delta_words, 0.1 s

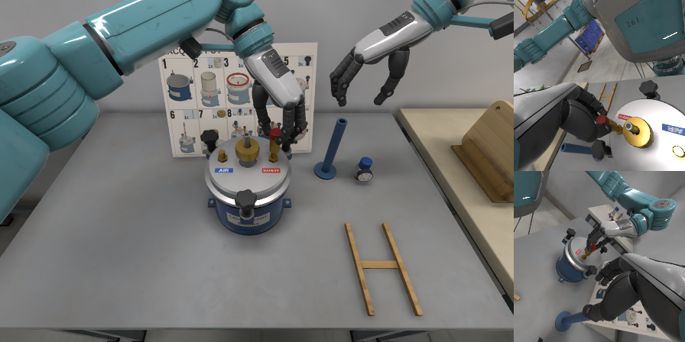R 193 245 382, 0 100 0, -100 0 3, 52, tips 15 13 124, 21 81 125, 4 81 125. L 33 282 328, 0 100 -1, -77 1 63, 14, tips 16 -32 124, 23 -61 125, 4 -62 125. Base. Head 0 50. Camera 1279, 0 77 64, 100 0 0

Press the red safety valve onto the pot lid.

R close 1t500500500i500500500m500500500 L left 1 down 1 away 1 close 14t503475491i498516494m501510496 B500500500
